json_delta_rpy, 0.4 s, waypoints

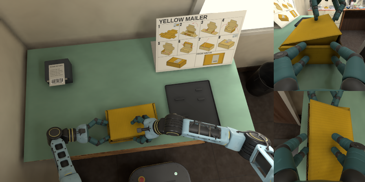R 384 120 109, 14 57 -81, 99 -1 16, 54, tips 19 -35 132, 19 35 131, -19 37 131, -19 -34 131. L 410 266 65, 0 -96 -27, -100 1 -2, 52, tips 20 31 131, 19 -37 131, -19 -33 130, -19 38 131. Base. Camera 237 163 1104, 31 -7 -95, -17 -99 1

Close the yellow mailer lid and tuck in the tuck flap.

{"right": {"position": {"x": -1.7, "y": 0.3, "z": -13.7}, "rotation": {"roll": -0.2, "pitch": 11.2, "yaw": 0.0}, "grip": 0.49, "thumb": {"thumb_x": 0.0, "thumb_y": -0.1, "thumb_z": 0.0}, "index": {"index_x": 0.0, "index_y": 0.3, "index_z": 0.0}, "middle": {"middle_x": 0.0, "middle_y": -3.0, "middle_z": 1.0}, "ring": {"ring_x": 0.0, "ring_y": 0.8, "ring_z": 0.1}}, "left": {"position": {"x": -1.6, "y": -1.0, "z": -8.9}, "rotation": {"roll": 0.9, "pitch": 1.3, "yaw": -0.1}, "grip": 0.53, "thumb": {"thumb_x": -1.3, "thumb_y": 5.6, "thumb_z": 0.5}, "index": {"index_x": 0.0, "index_y": -0.9, "index_z": 0.2}, "middle": {"middle_x": 0.0, "middle_y": -4.8, "middle_z": 0.8}, "ring": {"ring_x": 0.0, "ring_y": -0.5, "ring_z": 0.7}}, "base": {"forward": 0.0, "left": 0.1, "turn_left": 0.0}}
